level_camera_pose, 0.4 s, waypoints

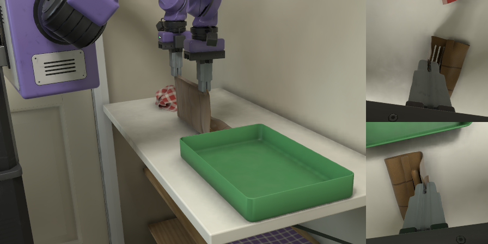R 42 272 1135, -3 100 -1, -94 -4 -35, 3. L -35 273 1344, -4 100 -1, 94 4 35, 3. Base. Camera 426, -2 31 95, 100 5 0
R510568534497600499406496465003 L491568586496600499594504535003 B500500500

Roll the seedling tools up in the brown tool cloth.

R534575542492600497407492465004 L514575595493600498593508535000
